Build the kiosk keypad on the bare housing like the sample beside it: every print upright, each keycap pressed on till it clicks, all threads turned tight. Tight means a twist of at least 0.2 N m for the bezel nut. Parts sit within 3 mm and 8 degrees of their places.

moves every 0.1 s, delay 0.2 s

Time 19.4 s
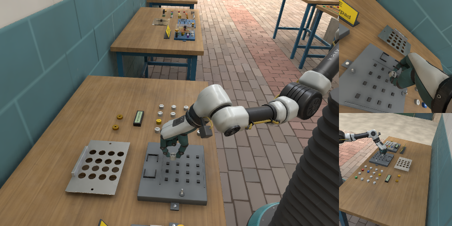C535 R506634380501600500401501511007t515531624i515561625m507545563r490542556l478541551e603592407

R496505484
R500504493
hold
hold
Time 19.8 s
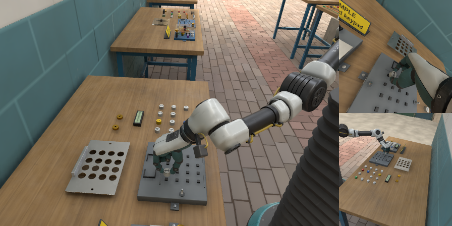C535 R503636370501600500401501512007t515531624i515561625m507545563r490542556l478541551e600583402

hold
R501498499
hold
hold
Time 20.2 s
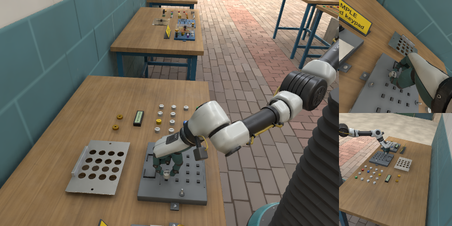C535 R503636369501600500401501512007t515531624i515561625m507545563r490542556l478541551e600583402

hold
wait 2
R502498501
hold
hold
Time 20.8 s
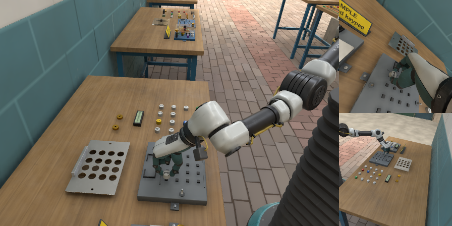C535 R503636369501600500401501512007t515531624i515561625m507545563r490542556l478541551e600583402

hold
R501503501500499500500
R501508502
R501509502500499500500
R501506500
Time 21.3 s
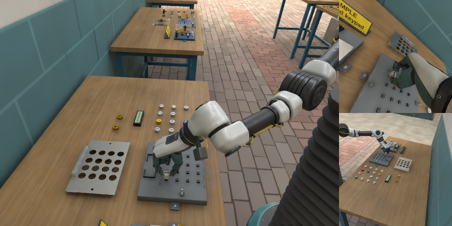C535 R503638370501600500401501511007t515531624i515561625m507545563r490542556l478541551e599584403

R501503500
R502503500t502511497r500501499
hold
hold
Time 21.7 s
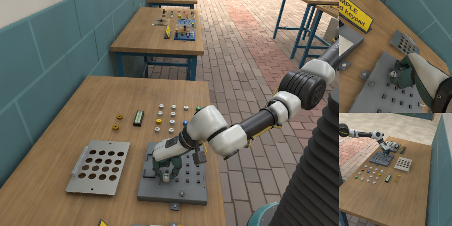C535 R503641370501600500401501510007t515531624i516561625m507545563r490542556l478541551e599583403

Rt501509498i501492498
R502499500t500503499i500497499
R502498500t500499500i500501500
R502496500t500497500i500503500
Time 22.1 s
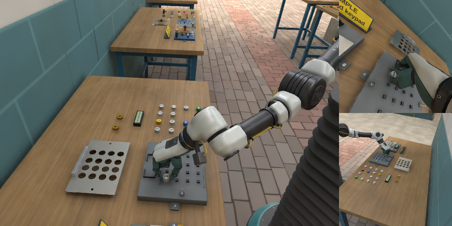C535 R503641370501600500401501510008t516530624i515561626m507545563r490543556l478541551e599583403

R502490501t500495500i500505500
R501484503t500492500i500509500m500498503r500498504l500500503
R501482514t500495500i500507500m500499503r500499503l500499503
R499484528500499500500m499498508r500498506l501498506
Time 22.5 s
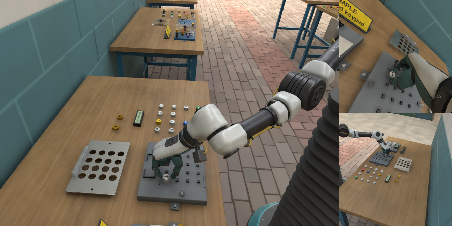C535 R503638371501600500401501510016t516525624i515567626m507545564r490542557l478541552e600585403

R498490542500496500500m499499507r500499504
R497494549500492500500m500500506l500500503
R497498552500488500500m500500502r500500502l500500502
R497498551500485500500t499500500m500501502r500500502l500500502
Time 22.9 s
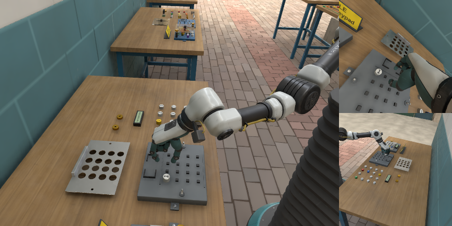C535 R501634386501600500400501505020t516522624i515572626m506543572r490540562l479539557e601594413

R498498551500485500500r500500502
R497497551500485501500r500500502
R497498551500485501500r500500502
R497498551500485500500
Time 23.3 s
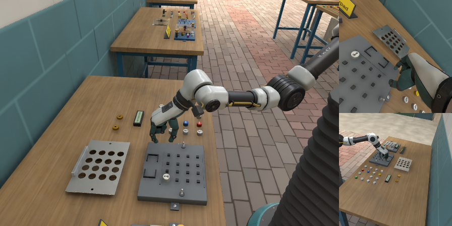C535 R499634408500600500401500483021t515522624i515572626m506544574r490540565l478539559e600600430

R498498552500485500500
R497498552500485500500
R497498552500485500500
R497499551500485500500
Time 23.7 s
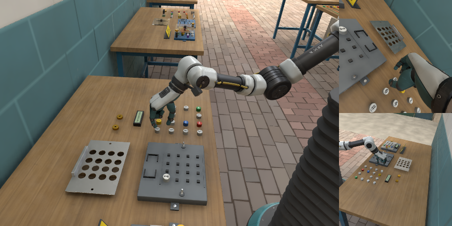C535 R497634430500600500408500462021t515522624i515572626m506544574r490540566l478539559e597600450

R498502550500485500500
R498504549499486500500
R498509542499491500500
R499513533500496501500
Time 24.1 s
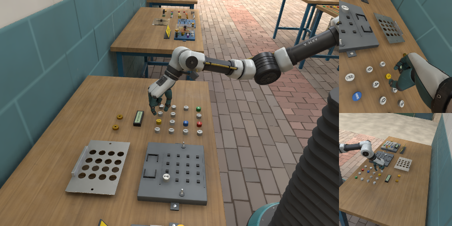C535 R495636451500600500418500443021t515522624i515572626m506544574r490540566l478539559e593592465

R501514519
R501511508
R502506501
hold
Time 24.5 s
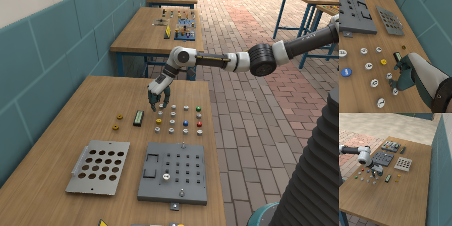C535 R494642461500600500420500440021t515522624i515572626m506544574r490540566l478539559e591588467

hold
hold
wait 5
R502497499
hold
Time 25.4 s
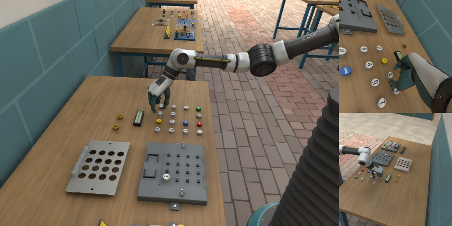C535 R494643461500600500420500440021t515522624i515572626m506544574r490540566l478539559e591588467

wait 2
R502506498t500505500i499495500
R503513497
R503511497t500505500i500494500
R502503499t500505500i500494500
Rt500504500i500494500
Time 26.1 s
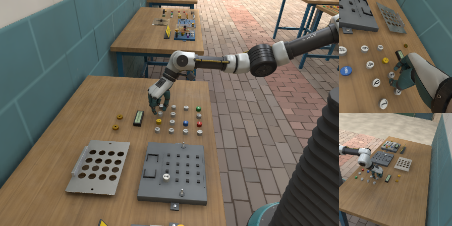C535 R494647460500600500420500440014t515526624i515568626m506544574r490540566l478539559e591589466

Rt500504500i501494500
Rt500501500i500497500
R502498499t501505498i501494498m500500499r500500499
Rt501510497i501490496m500500497r500500497l501500497
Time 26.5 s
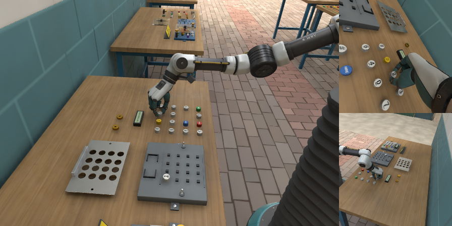C535 R494647460500600500420500440009t515529625i515562626m506544574r490540566l478539559e591589466

R502497499t501512496i502489496
R502490499m500500497r500500497
R502483497t501512497m500500497r500500497l500500498
R503475489m500500497r500500497l500500498
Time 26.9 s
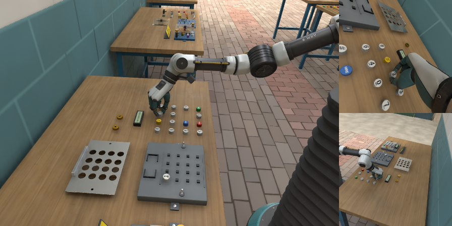C535 R494647460500600500420500440007t515530624i516561625m506544571r490540563l479539557e591589466

R504471479m500500497r500500497l500501498
R505474465
R506481454m500500497r500501497l500501498
R507488446
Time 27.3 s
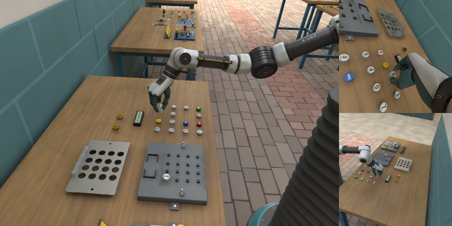C535 R495637454499600500420499440007t515530624i516561625m506544568r490540560l479540554e593592466

R507493445t502511497m500500497l500501498
R506497446m500500497r499501498l500501498
R506497447
R506497446
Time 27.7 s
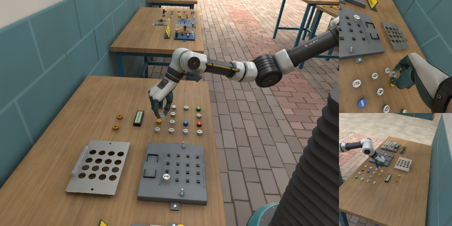C535 R497634433500600500420500440007t515530624i516561625m507544564r490541557l478541552e595597453

R507498446m500501499r500502499
R506499446
R506498446
R506498446
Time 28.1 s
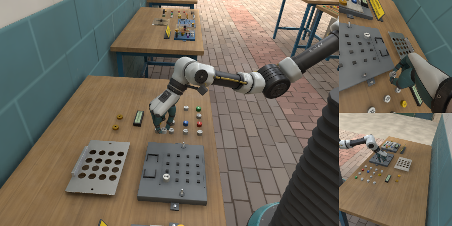C535 R500633410500600500420500440008t515530624i516561625m507545562r490543556l478542551e596598437

R507499447
R506501453
R505502462
R504503473
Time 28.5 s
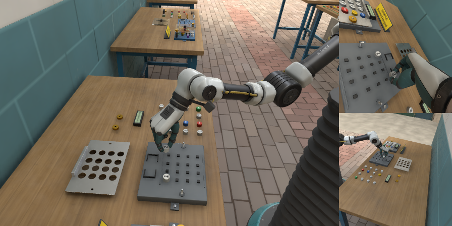C535 R502634388500600500420500440008t515530624i516561625m507545562r490543556l478542551e597595422

R503505483
R502503492
hold
R502498500
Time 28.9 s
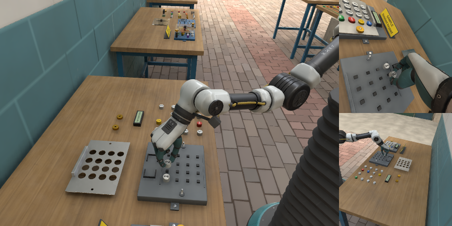C535 R504636378500600500420500440008t515530624i516561625m507545562r490543556l478542551e598593417

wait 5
R501498500
Rt503512497
R501498500
hold
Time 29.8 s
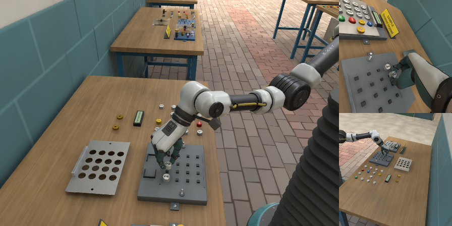C535 R504636378500600500420500440008t515530624i516561625m507545562r490543556l478542551e598593417

R501498500
hold
R501499500
R501504500500503500500
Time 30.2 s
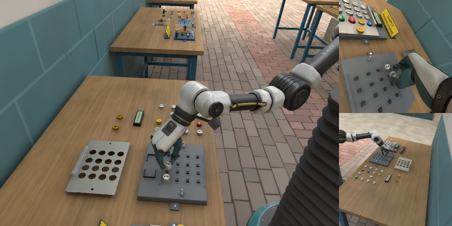C535 R503636378500600500420500440008t516531624i516561625m507545562r490543556l478542551e598593417

R500508500500506500500
R501509499
R501505499500502500500
R502504500t500511497
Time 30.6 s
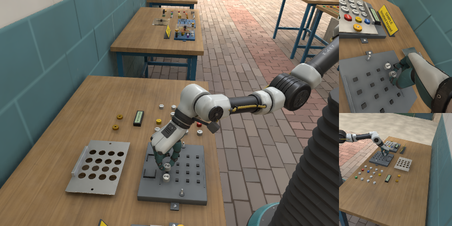C535 R503639378500600500417500444008t516531624i516561625m507545562r490543556l478542551e598593416

R501503500
hold
hold
Rt501508498i501492498
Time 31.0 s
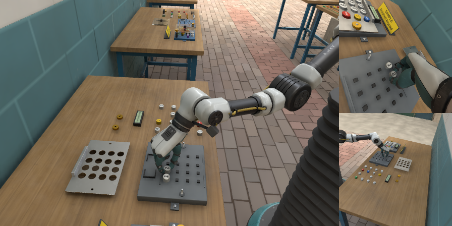C535 R503641378500600500417500445008t516531624i516561625m507545562r490543556l478542551e598593416

R501498500t500503499i500497499
Rt500499500i500501500
R502496500t500497500i500503500
R502490501t500495500i500505500
R501484503t500492500i500509500m500499505r500498504l501498502
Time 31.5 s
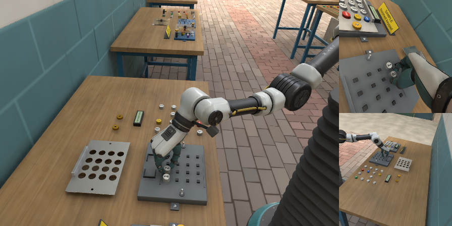C535 R503641378500600500417500445010t516529624i516562625m507545562r490543556l478542551e598593416

R500481515t499495500i499507500m500499506l501497503
R499483529m500500506r500498507l500499504
R498490544m500500506r500500504l500499503
R498495551m500500505r500500502
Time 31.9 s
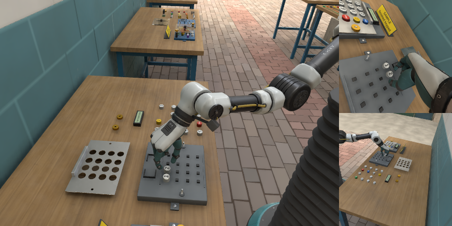C535 R503635382500600500417500445020t515522624i515571625m507544567r490541559l479539553e598595420

R498498555i500499500m500500502r500500502l500500502
R498498555500501500500m499500502
R498498554r500500502l501500502
R498498554m500500502r500500502l501500502
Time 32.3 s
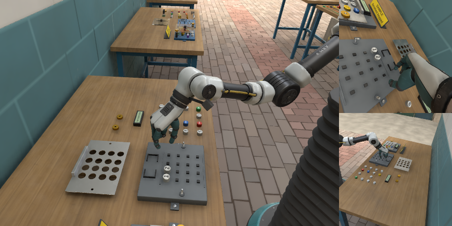C535 R501634404500600500417500445021t515522624i515571625m507544572r490541563l478539557e597599436

R497498555m500500501
R497498555l500500502
R497497554500501500500l500500501
R498498554
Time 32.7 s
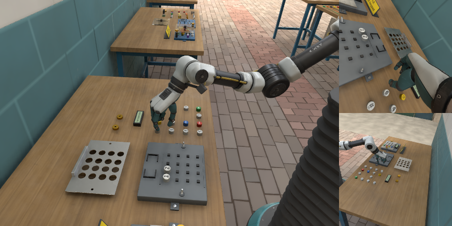C535 R499634427500600500416500446021t515522624i515571625m506544574r490541565l479539559e596598453

R498498555
R498499554
R498501554500501500500
R498504553
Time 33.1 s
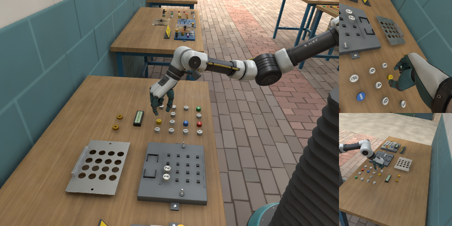C535 R497634450500600500416500446020t515522624i515571625m506544574r490541566l479539560e595594467

R498509544
R499513535
R500515521
R501512510
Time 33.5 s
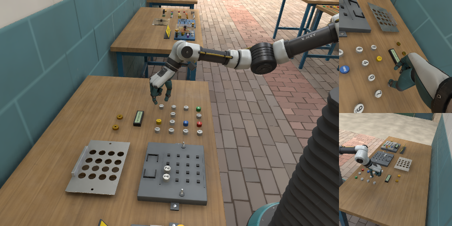C535 R495638471500600499415500447020t515522624i515571625m506544574r490541566l479539560e592587474

R502507502
hold
hold
hold
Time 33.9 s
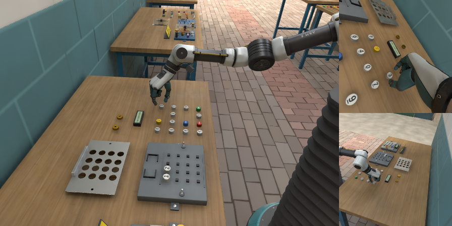C535 R494643475500600500415500447020t515522624i515571625m506544574r490541566l479539560e591585473

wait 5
R503497499
hold
R503497499
hold
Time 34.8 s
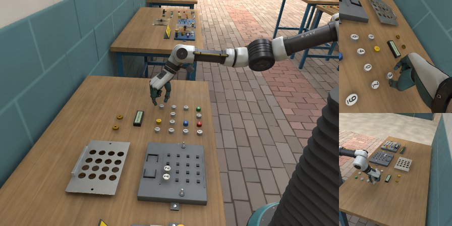C535 R494643475500600500415500447020t515522624i515571625m506544574r490541566l479539560e591586473

hold
R504506498t500505500i500495500
R505512497
R504511498i500494500
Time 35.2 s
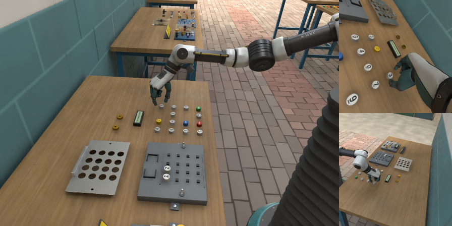C535 R494643475500600500415500447019t515523624i515570626m506544574r490541566l479539560e592586473

R502503499t500504500i500494500
Rt500504500i500494500
Rt500504500i501494500
R503498499t500499500i500498500
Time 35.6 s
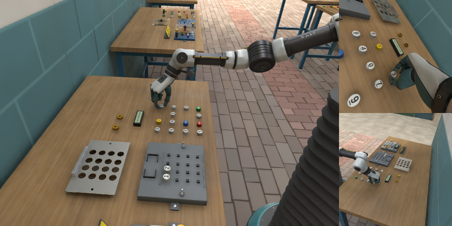C535 R495647474500600500415500447010t515529624i515563626m506544574r490541566l479539560e592587472

Rt500504499i501495498
Rt501509498i501491497m500500497r500500497l500500498
R502497499t501512496i502489496l501500497
R502490498t501512497m500500497r500500497
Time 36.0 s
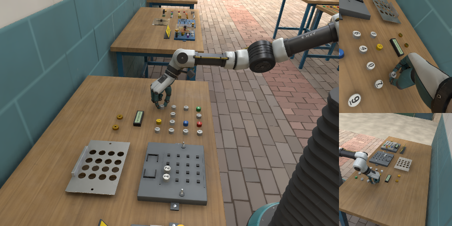C535 R495647474500600500415500447008t515529624i516560625m506544573r490541565l479539559e592587472

R502482496t501512497m500500497r500500497l501501497
R503474488m500500497
R504470477m500500497r500500497l500500498
R505473462i501489497m500500497r500500497l500500498
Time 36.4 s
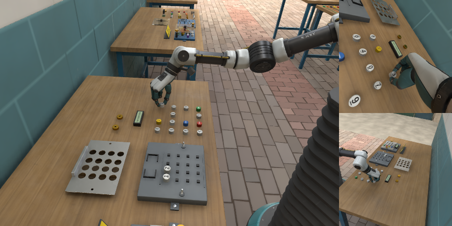C535 R495642472500600500415500447007t515530624i516560625m506544569r490541561l479540555e594588474

R506481450
R506490443m500500497r500501497l500501498
R505494442
R506496442m500500497l500501498
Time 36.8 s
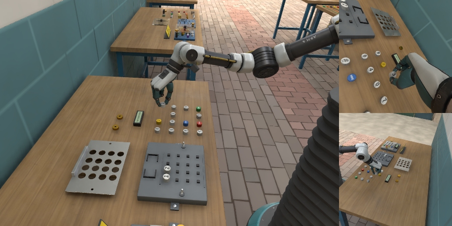C535 R497634453500600500415500447007t515530624i515560626m506544566r490541558l479540553e596594469

R506497443m500501498r499501499l500501499
R506498442
R506498443
R506498443
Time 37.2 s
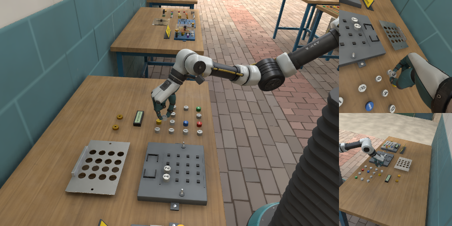C535 R500633429500600500415500447008t515530624i515560626m506545563r490542556l478541551e597600453

R506498443
R506499443
R505499444
R505500450
